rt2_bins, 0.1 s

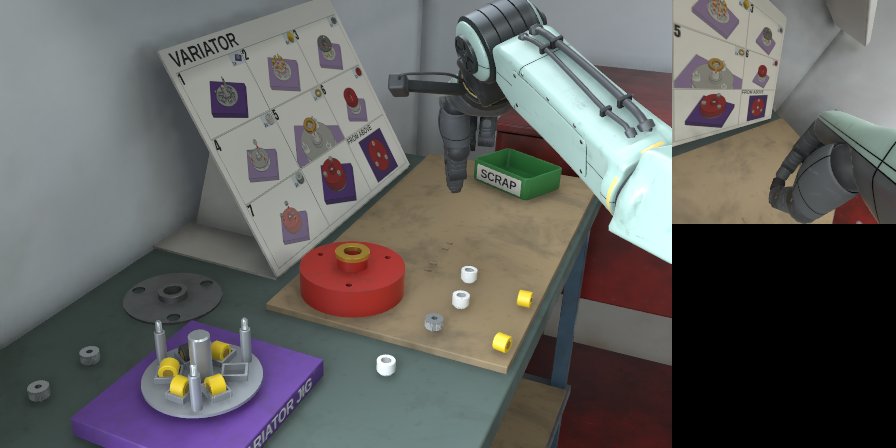R 554 -436 904, 8 -15 -99, 41 -90 17, 1, tips 19 42 148, 21 70 150, 8 54 76, -13 52 68. Camera 238 451 1278, 44 -79 -43, -88 -48 0

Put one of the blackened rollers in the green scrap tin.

0 125 109 127 126 126 127 255 128 128 128 128 128 128 128 128 128 128 128 128
